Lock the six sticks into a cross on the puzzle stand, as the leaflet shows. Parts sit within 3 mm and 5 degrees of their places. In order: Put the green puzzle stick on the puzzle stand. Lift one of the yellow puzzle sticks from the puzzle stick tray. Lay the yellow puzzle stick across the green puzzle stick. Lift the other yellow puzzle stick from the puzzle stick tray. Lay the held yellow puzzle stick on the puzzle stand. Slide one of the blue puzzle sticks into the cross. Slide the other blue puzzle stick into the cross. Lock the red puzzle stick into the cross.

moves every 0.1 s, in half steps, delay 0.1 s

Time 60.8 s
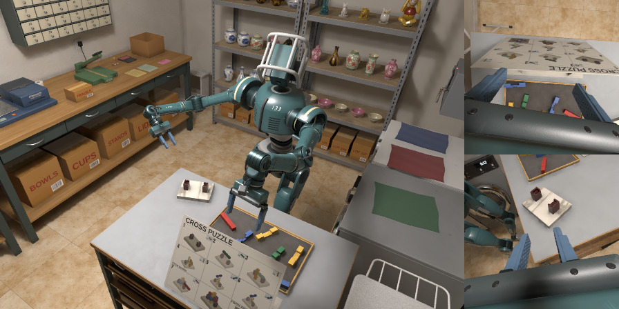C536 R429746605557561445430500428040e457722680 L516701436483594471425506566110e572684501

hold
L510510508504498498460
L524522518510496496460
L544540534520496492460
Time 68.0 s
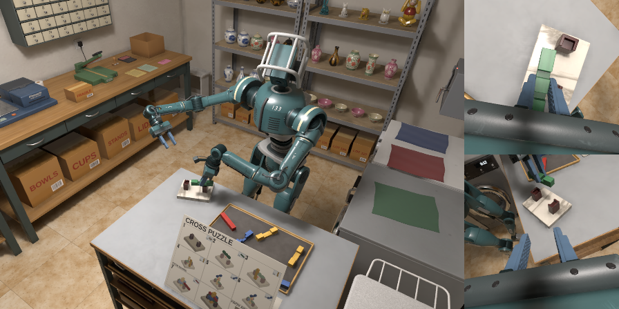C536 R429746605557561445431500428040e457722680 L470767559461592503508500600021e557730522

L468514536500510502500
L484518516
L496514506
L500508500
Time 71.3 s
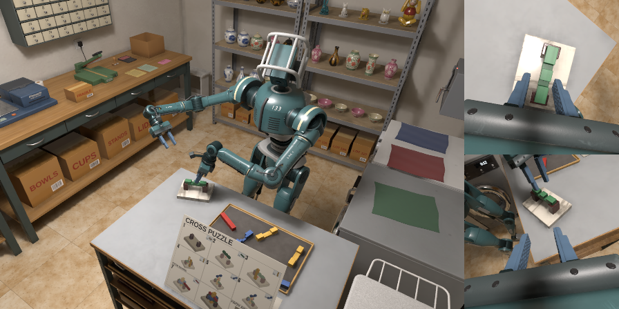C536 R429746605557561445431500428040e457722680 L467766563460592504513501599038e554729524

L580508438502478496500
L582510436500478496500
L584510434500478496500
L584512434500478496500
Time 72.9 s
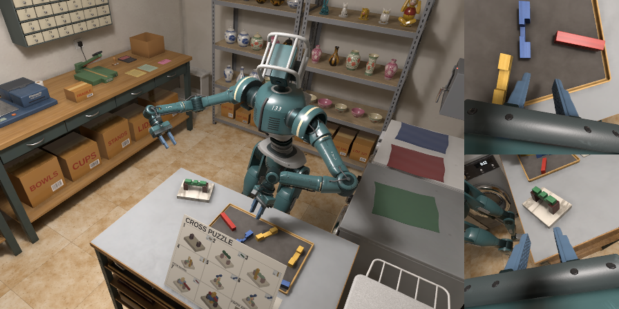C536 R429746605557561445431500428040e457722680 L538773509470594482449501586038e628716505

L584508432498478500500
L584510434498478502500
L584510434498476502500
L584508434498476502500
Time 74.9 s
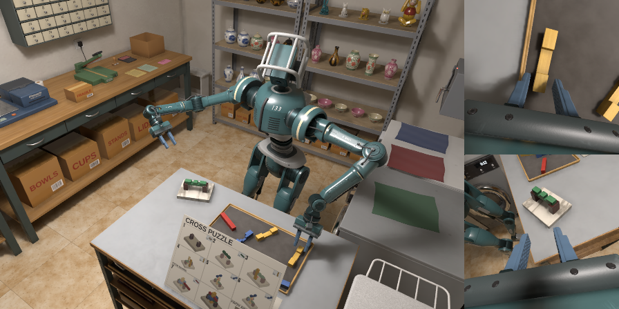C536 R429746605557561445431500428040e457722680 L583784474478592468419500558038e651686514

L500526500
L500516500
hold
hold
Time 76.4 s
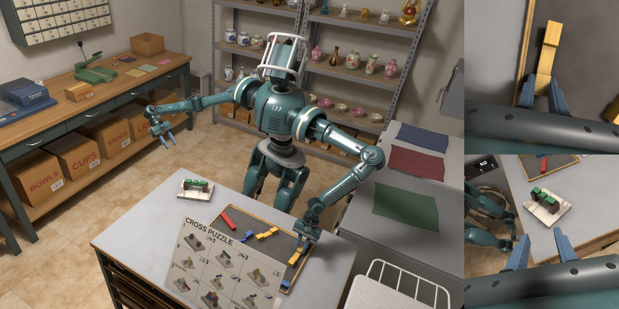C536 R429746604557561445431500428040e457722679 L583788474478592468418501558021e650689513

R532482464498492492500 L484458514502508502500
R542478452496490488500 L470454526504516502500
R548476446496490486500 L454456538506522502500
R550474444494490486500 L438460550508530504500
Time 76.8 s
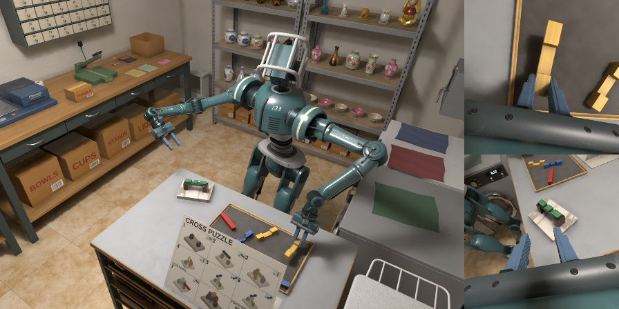C536 R437742596564556448435503424040e457723675 L579779478474593472424498565021e651685514

R548472444494490488500 L428466560508534506500
R548472444494488488500 L426468564508536506500
R550470442494488486500 L426466562506536508500
R550472442494490486500 L426466562506536510500
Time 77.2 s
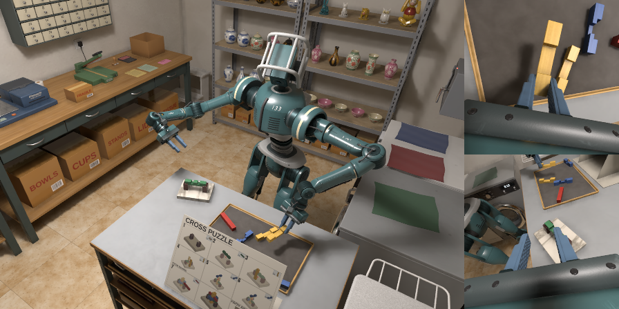C536 R447736584574547451442506418040e456725666 L564771490466593485442492581021e650687513

R550474442492490486500 L426466564506534510500
R548472444492490486500 L426466562504534512500
R548472444492492486500 L426466564504536512500
R548472444494492486500 L426466564504534514500e466544482
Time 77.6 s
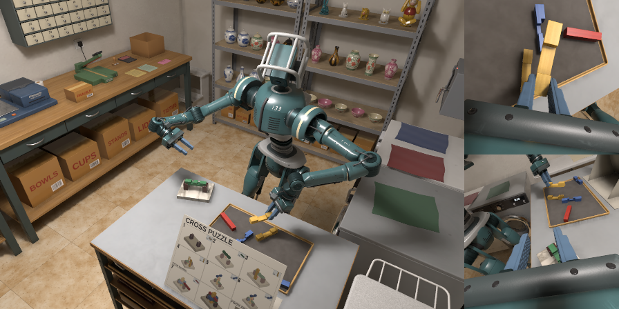C536 R458730572581537455449507414040e457727656 L548764503456590498466485593021e646695510

R548472442492492486500 L426464562502534516500e460542482
R548472442492492486500 L426464562500534516500e456544482
R548476446492492486500 L426466562500532518500
R542486458494494490500 L426464562500532520500
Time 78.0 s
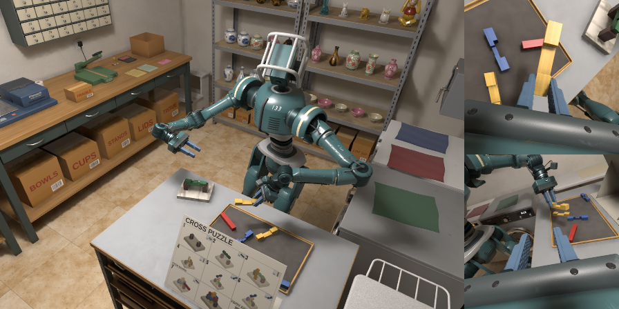C536 R468724560587526458455508411040e459728645 L532757517448585511492482598021e638705506

R536494468496496492500 L428464562500532520500
R524502482 L428462562500530520500
R514506492 L428464560498528522500
L426464562496528524500
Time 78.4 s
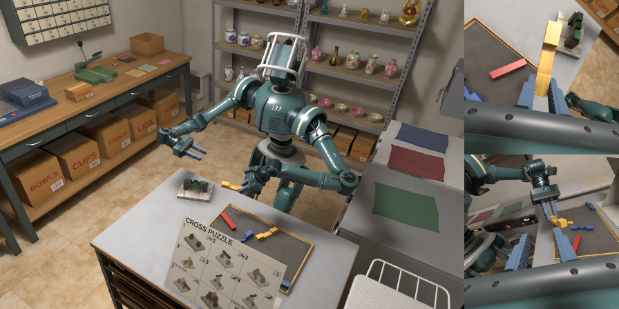C536 R475723554589521460458508410040e462730639 L517749530440576524517483597021e625715503

R502502500 L430464560496528524500
L440468552498524520500
L450474542498518518500
L466482528498512512500
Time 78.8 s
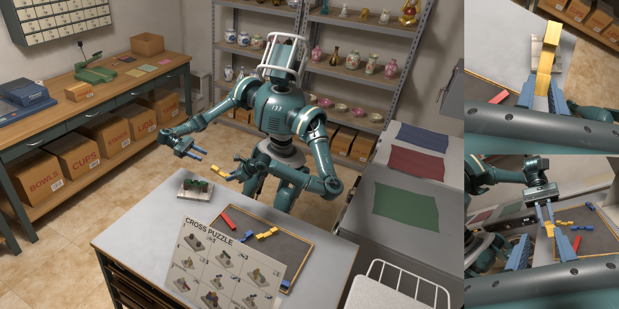C536 R475724554589521460458508410040e462730639 L503742542434567534537490592021e611722503

L480488516498508508500
L492494508
hold
L500500500
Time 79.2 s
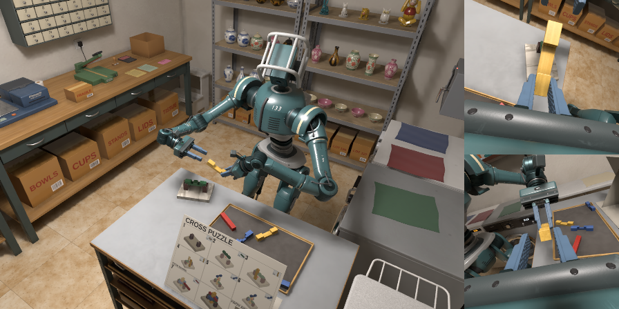C536 R475724554589521460458508410040e462730639 L499740545433564537542493590021e605724503

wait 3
R506504496
R512510492
R522518486
R528524482
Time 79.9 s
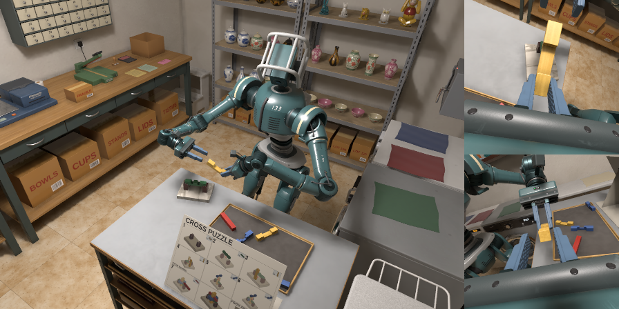C536 R477725553589521460458508410040e463731639 L499740545433564537542493590021e605724503

R532526484500500498500
R532524486
R524518490
R516512494
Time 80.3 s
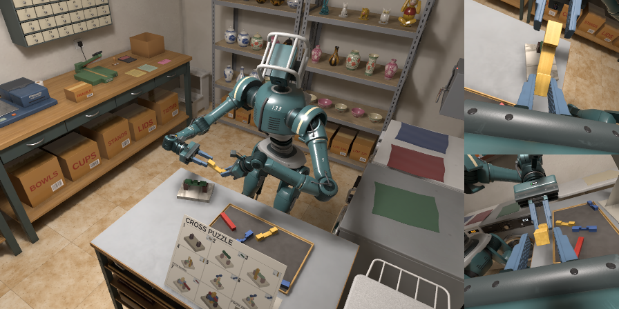C536 R483730550590520460458508410040e465734638 L499740545433564537542493590021e605724503

R508506498
hold
hold
R500500500500500500460
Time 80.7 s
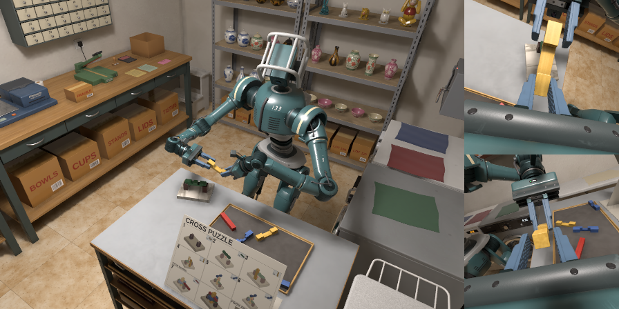C536 R485731549590520460458508410040e466736638 L499740545433564537542493590021e605724503

hold
hold
hold
hold
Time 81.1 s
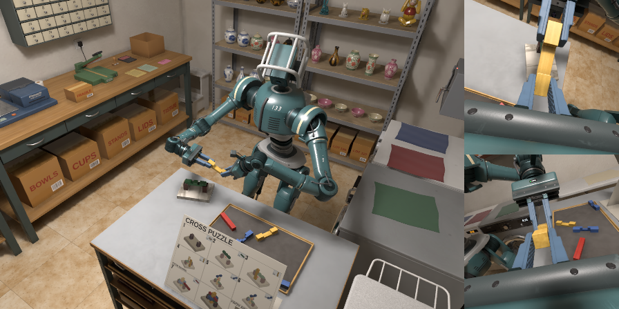C536 R485731549590520460458508410021e466736638 L499740545433564537542493590021e605724503

hold
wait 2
L500500500500500500517
hold
hold
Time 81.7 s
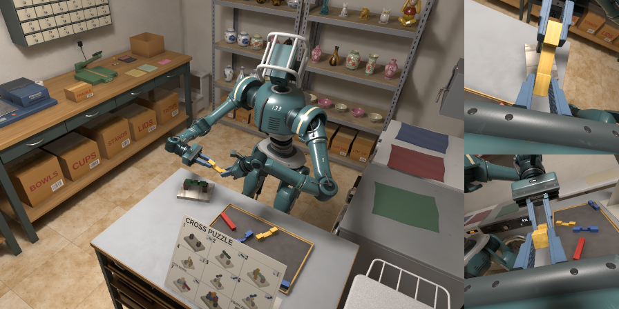C536 R485731549590520460458508410021e466736638 L499740545433564537542493590029e605724503

hold
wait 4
R492498502 L502498498
R482496508 L506494496
R472496514504502502500 L514486492
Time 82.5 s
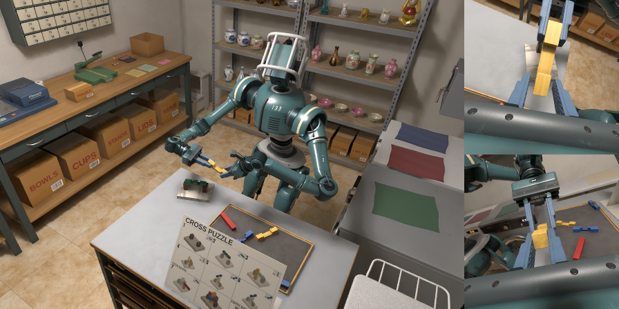C536 R485731549590520460458508410021e466735638 L499739545433564537542493590038e606724503

R468498518510502506500 L520482490
R474504520518506510500 L526480486
R484510518526508514500 L530480482500498498500
R490514518530512516500 L534488480500494494500
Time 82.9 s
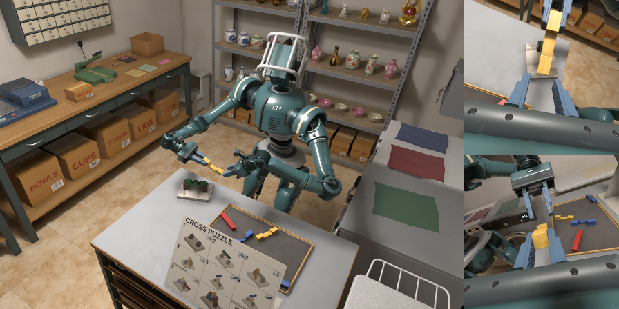C536 R479731553588526460456513411021e463732640 L503736542433564537542493590038e610722502

R490514516530514516500 L536498476500492492500
R490516516530514516500 L538512474502490490500
R490514516530516516500 L540522472502488486500
R492514518528518518500 L540530468500484484500
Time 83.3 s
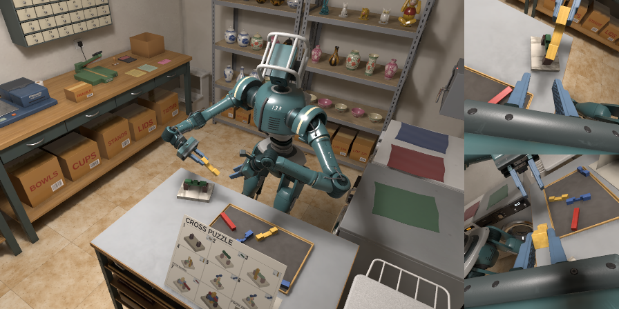C536 R477734556580545460445525420021e459729645 L510736538434568533537490593038e618717502

R490514518528518518500 L542536466500480482500
R490514518526520516500 L544542466500480482500
R490514516526522516500 L542542464500480482500
R488512518524522518500 L542542464498478482500
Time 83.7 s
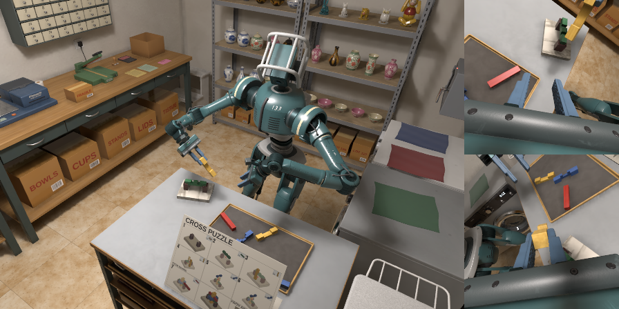C536 R475737560567563461431533435021e456725650 L519743531439575525523486596038e626713503

R488512518524522518500 L544542464498478484500
R488514518522524516500 L544542466498478484500
R488512518522526518500 L544542466498478484500
R488512518520526518500 L544540466498478486500
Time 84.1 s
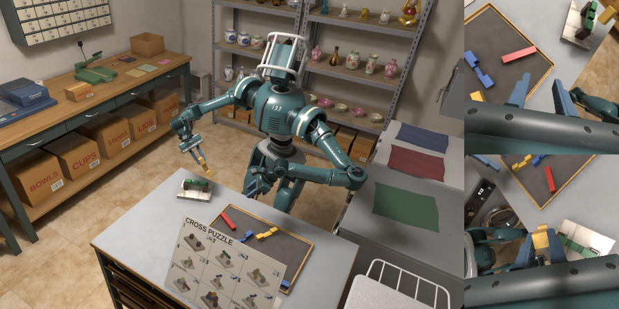C536 R472740564551577463418532454021e454721654 L529752523445582515505485599038e633709505

R488512518518526518500 L544540464496476486500
R488512518516528518500 L544540464496476486500
R488510518516528518500 L542540466496476488500
R488510518516528520500 L544542466496476488500
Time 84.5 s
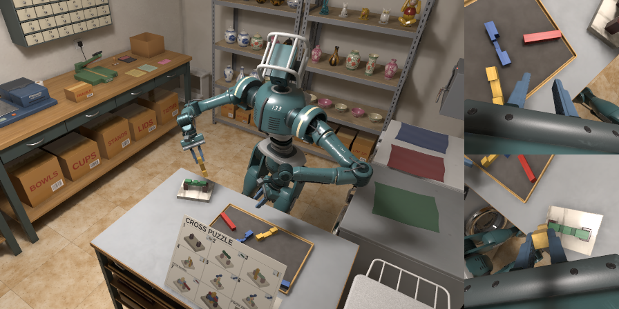C536 R469742567533588466406525475021e453718657 L538760516453588504486488598038e639705507

R488510518514528520500e498496504 L544540464496476488500
R488512518510530520500 L544540464494476490500
R488512518510530518500 L542538466494476490500
R490516516508526516500 L540536468494478492500
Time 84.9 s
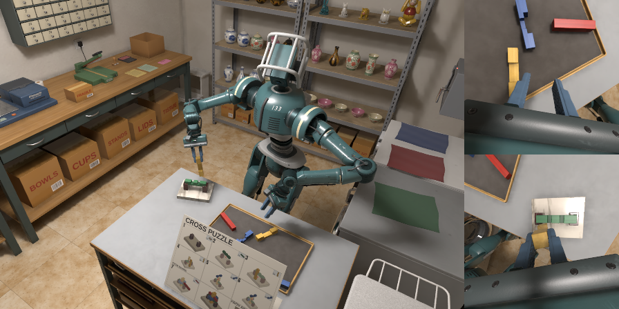C536 R467745571512595470401512498021e452716658 L547769508460591494468493595038e643701509

R490526514506522514500 L536532470494480494500
R494538510504514510500 L530526476496484494500
R496548506502508506500 L522520482496486496500
R498554502500504504500 L514514488498490498500
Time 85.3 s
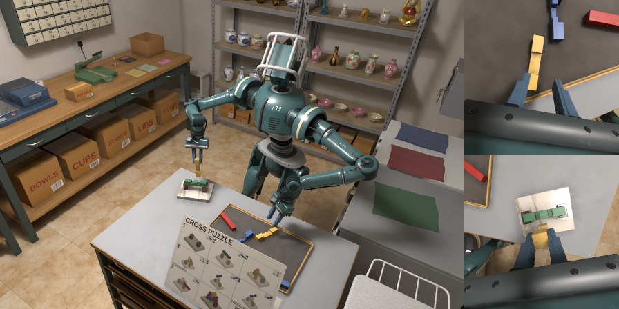C536 R465750574498596474401502514021e452717659 L555776502466593485455498589038e645699510

R500554500500502502500 L508508494498494498500
R500540500 L504502496
R500524500
R500510500
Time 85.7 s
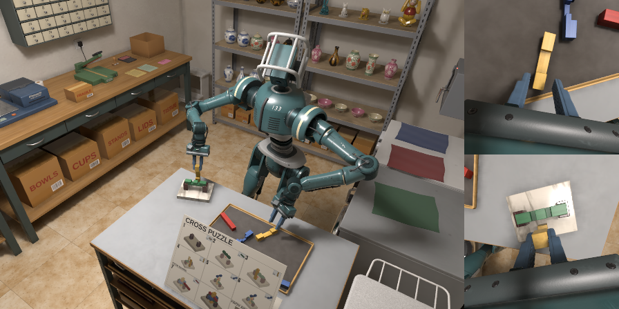C536 R464761574495596474401500516021e454721661 L557778501469593482450500587038e645699510

L500500500
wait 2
R500500500
L500502500
R500504498 L500508500
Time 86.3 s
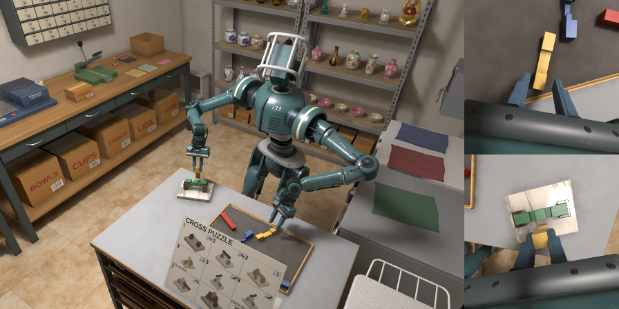C536 R464762574495596474401500516021e454722661 L557778500469593482450500587038e645699510

R498506494 L500516502
R496510488500500502500 L500526502
R494514486 L500534500500502500500
R496510486 L500538498
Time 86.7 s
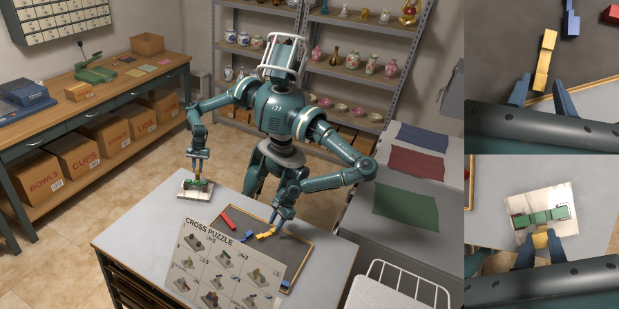C536 R464764573495596474401499516021e455722660 L557782501469593482450500587038e644701510

R498506486502500502500 L500534498
R498500486 L500524500
R496500488 L500516502500500500462
R498498490 L500508500
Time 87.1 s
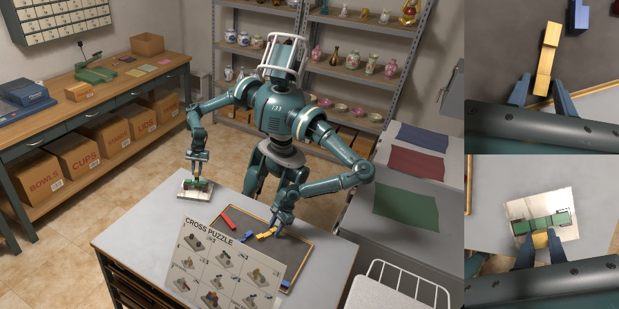C536 R463765570494597475401498516021e455723657 L557788501468593482451500587036e643705510

R498498494
R498498496
R500500496
R500502498
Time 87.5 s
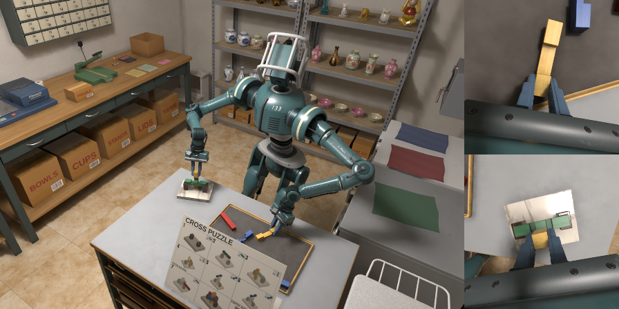C536 R463765569494597475401498516021e455723655 L557789501468593482451500587021e643706510

hold
R500502500
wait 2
R500502500498500500513
hold
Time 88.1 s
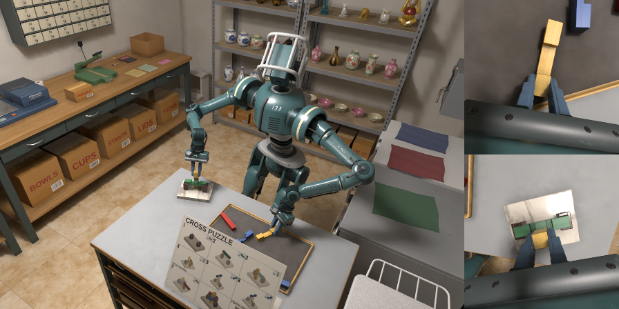C536 R463765568494597475401498516021e455723655 L557789500468593482451500587021e643706510

hold
hold
hold
hold
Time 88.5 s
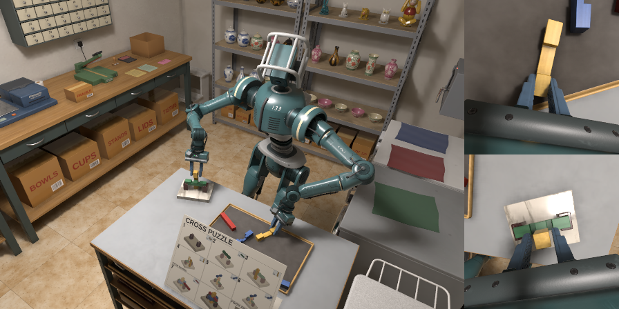C536 R463765568494596474401498516034e455723656 L557789500468593482451500587021e643706510

hold
hold
hold
hold
hold
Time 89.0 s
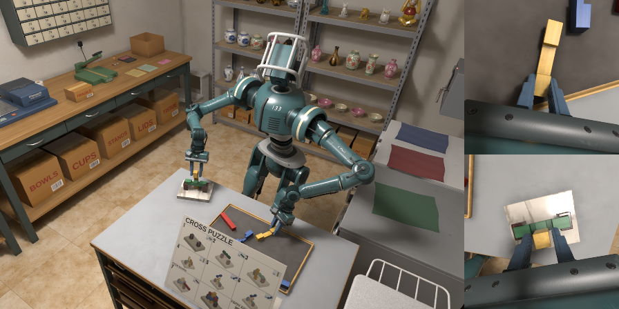C536 R463765568494596474401498516034e455723656 L557789500468593482451500587021e643706510

R500490500 L500494500
R500480500 L500484502
R500464498500504498500 L496472502500502500500
R500454496498506496507 L492462504500504502500
R502452494496512492500 L484456506498508504500
